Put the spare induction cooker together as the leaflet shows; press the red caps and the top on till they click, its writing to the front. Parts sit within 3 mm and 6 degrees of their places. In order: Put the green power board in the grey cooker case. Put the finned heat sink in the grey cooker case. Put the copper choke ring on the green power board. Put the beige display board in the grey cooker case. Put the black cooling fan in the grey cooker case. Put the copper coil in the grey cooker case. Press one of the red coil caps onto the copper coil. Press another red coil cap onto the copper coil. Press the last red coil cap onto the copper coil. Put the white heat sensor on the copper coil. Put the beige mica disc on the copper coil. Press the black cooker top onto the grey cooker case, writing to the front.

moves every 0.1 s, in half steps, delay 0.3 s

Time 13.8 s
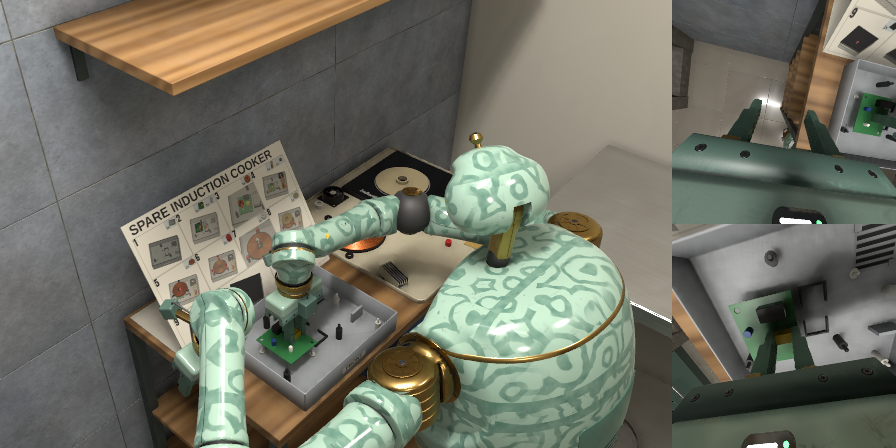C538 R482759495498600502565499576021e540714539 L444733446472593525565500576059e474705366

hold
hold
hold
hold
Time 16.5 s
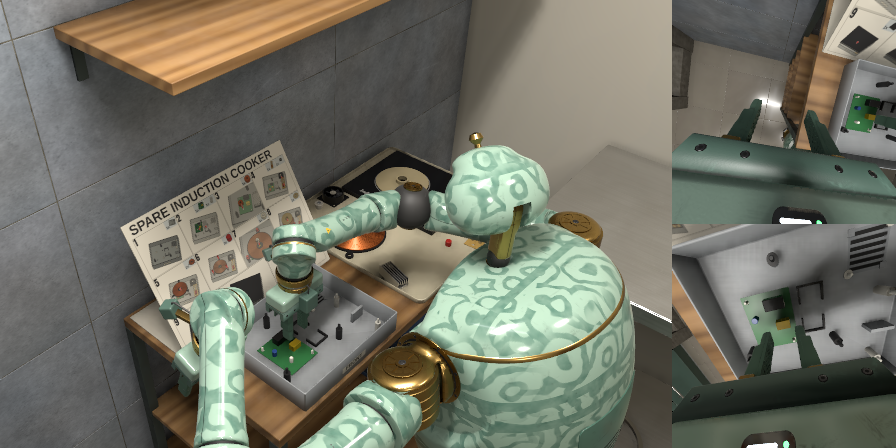C538 R483752496498600503564499577031e540708539 L444733446472593525565500576059e474705366

R561500559498462504500
R559502559498462504527
R559502559498462504500
R559502559498462506510
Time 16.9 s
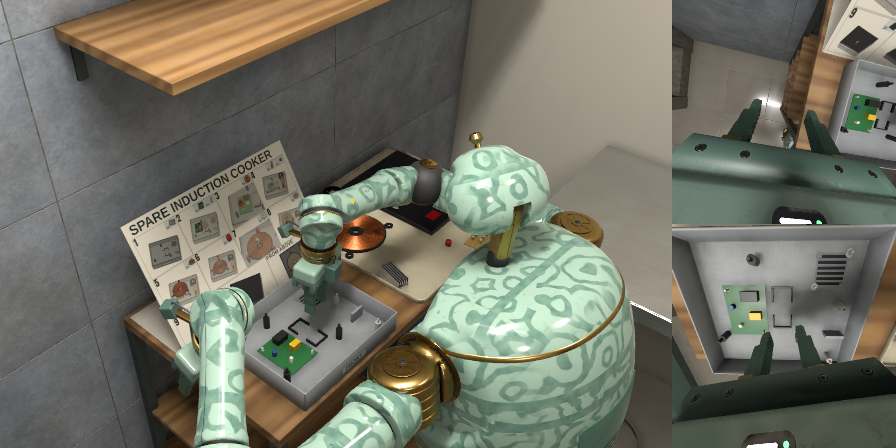C538 R493746507494600500543502590046e549706555 L444733446472593525565500576059e474705366

R559504561500462506500
R559506559500462506500
R559508559500462506500e582514549
R561510559500462506500
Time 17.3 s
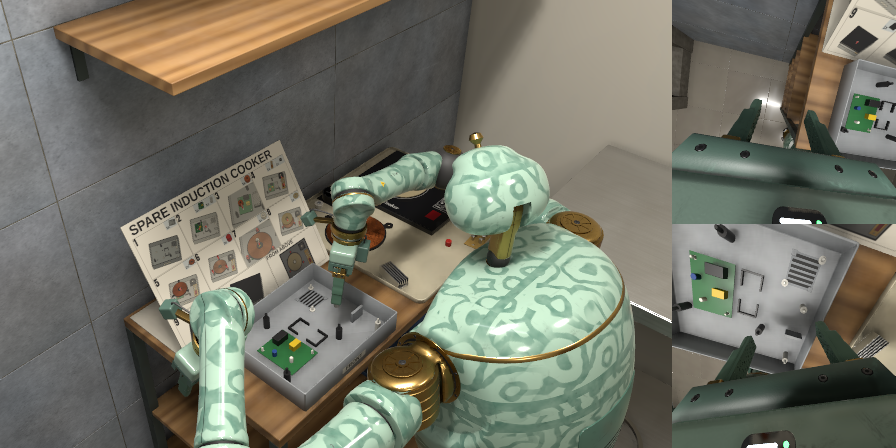C538 R506746520490599497516504599083e563706570 L444733446472593525565500576059e474705366

R559512559500464506500
R559514557500464506503
R557516558503464508500
R555516556503464508500
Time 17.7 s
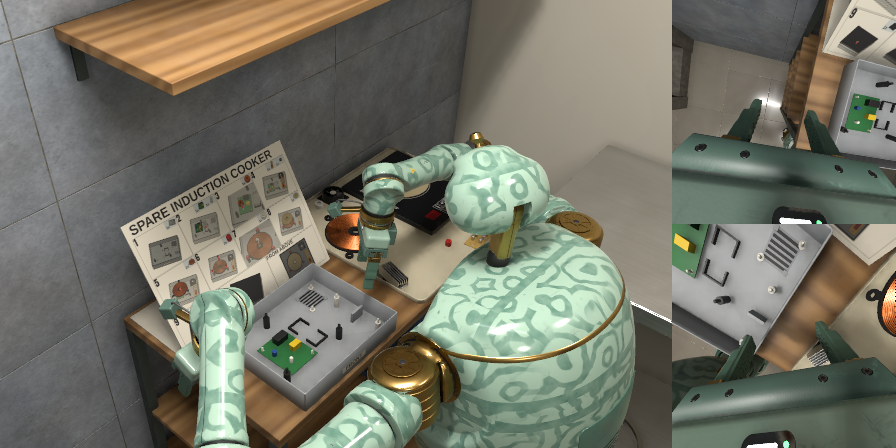C538 R519748533486599494487504599083e581709581 L444733446472593525565500576059e474705366

R544512545502472506500
R531508530500482504500
R515504515500490502500
hold
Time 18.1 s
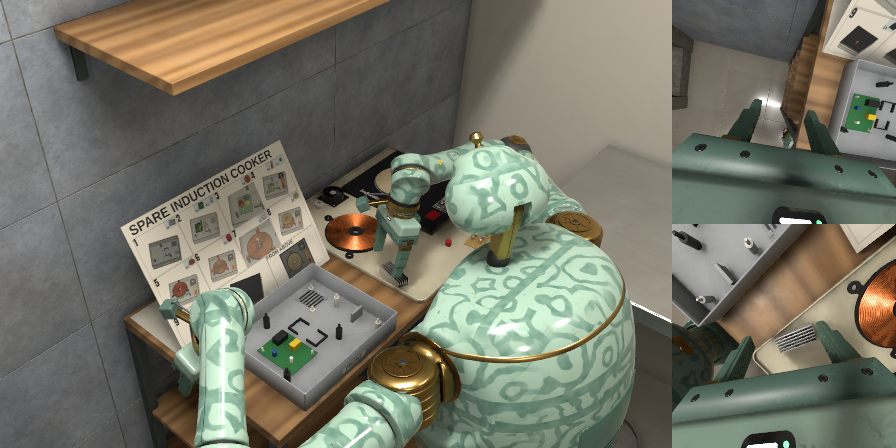C538 R531752545483598491460501592086e602711587 L445733446472593525565500576059e474705366

hold
hold
R500518496500496500500
R498534494500490500500
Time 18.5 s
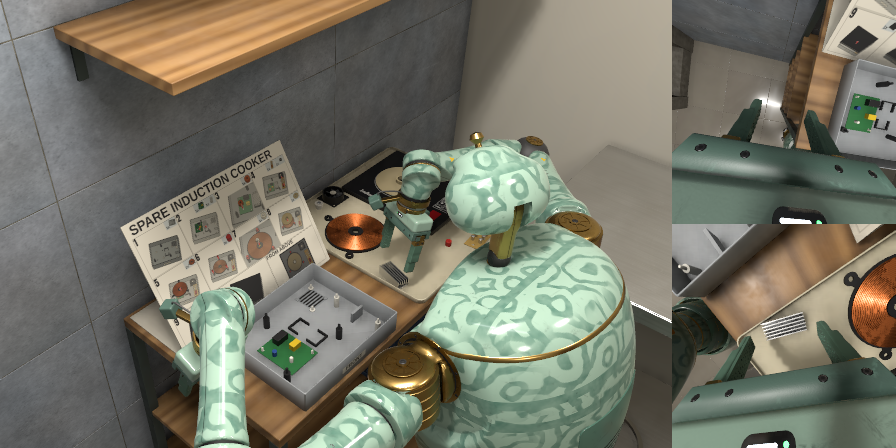C538 R535753549482598490452500588086e609711588 L445733446472593525565500576059e474705366

R498538496500490500500
R500536498500494500500
R500532498
R500526498
